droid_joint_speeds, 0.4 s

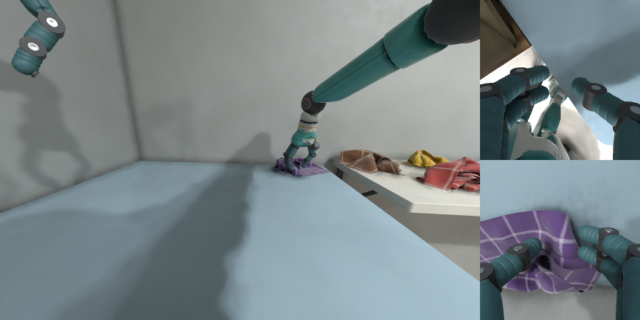R joints 106 65 -112 55 112 -50 -71, 678 -449 6, 29 -8 -95, 17 99 -4, 36, tips 0 -27 146, 12 26 147, -12 26 147. L joints 139 68 -94 108 -60 86 6, 440 138 244, 0 -1 -100, 50 -87 1, 22, tips 0 21 145, 12 -19 147, -12 -19 146. Torso joints 423. Base. Head -20 15. Camera 189 -32 184, 91 -33 -26, -34 -94 0

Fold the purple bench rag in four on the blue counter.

[-0.15, -0.13, 0.08, -0.22, 0.05, 0.02, -0.11, 0.71, 0.000, 0.000, 0.000, 0.000, 0.000, 0.000, 0.000, 0.000, 0.000, 0.00, 0.00, 0.00, 0.00, 0.00, 0.00, 0.00, 0.82, 0.000, 0.000, 0.000, 0.000, 0.000, 0.000, 0.000, 0.000, 0.000, 0.000, 0.000, 0.000, 0.000, 0.00, 0.00]
